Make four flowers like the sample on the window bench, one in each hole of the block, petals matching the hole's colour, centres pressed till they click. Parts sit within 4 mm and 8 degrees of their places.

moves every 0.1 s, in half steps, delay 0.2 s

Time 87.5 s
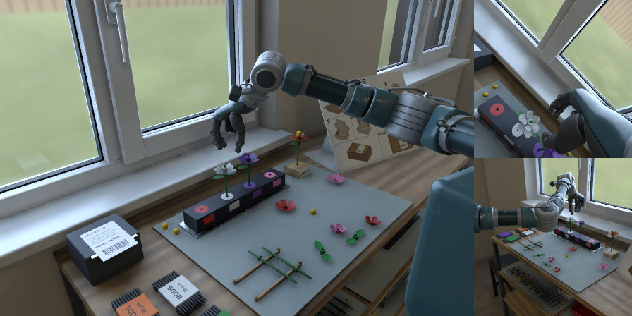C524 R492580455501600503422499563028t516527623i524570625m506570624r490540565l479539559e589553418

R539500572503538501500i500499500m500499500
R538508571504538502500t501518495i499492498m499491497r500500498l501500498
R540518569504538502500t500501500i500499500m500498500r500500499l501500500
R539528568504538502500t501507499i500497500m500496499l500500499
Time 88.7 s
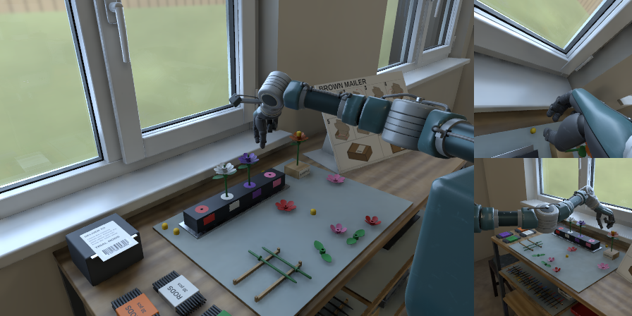C524 R513600494501600509492491599020t515530624i523565626m506564625r490540566l478539560e584559416

R504550502503520501500
R503548501503516501500
R502538499503512501500
R501528497502510499500
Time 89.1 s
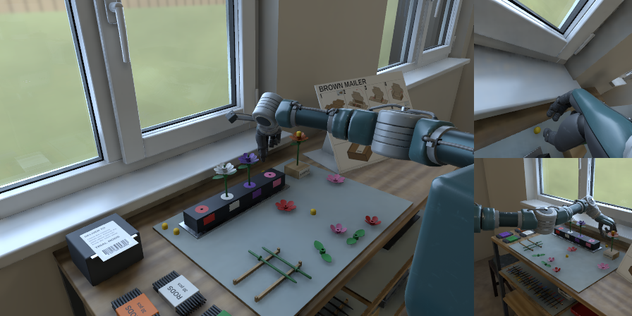C524 R515612497502599510509490599020t515529624i523565626m506564625r490540566l478539560e577563414

hold
R500502496
hold
hold
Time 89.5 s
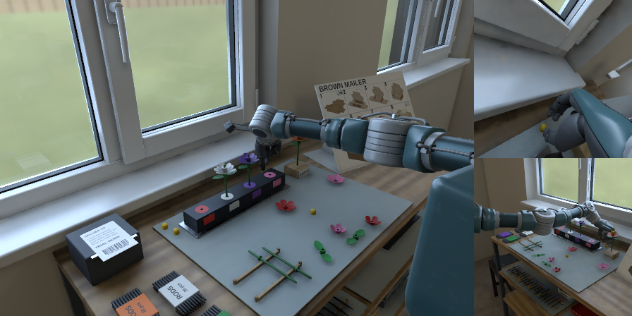C524 R515617497503599511515489598020t515529624i523565626m506564625r490540566l478539560e575564413

R500512496
R499524498
R501528497
R500522496
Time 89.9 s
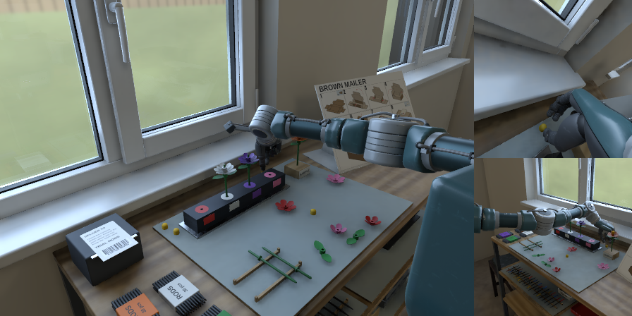C524 R515618497503599511514489598020t515529624i523565626m506564625r490540566l478539560e574566412

R501514494
hold
hold
Rt500501501i500496500m500497500
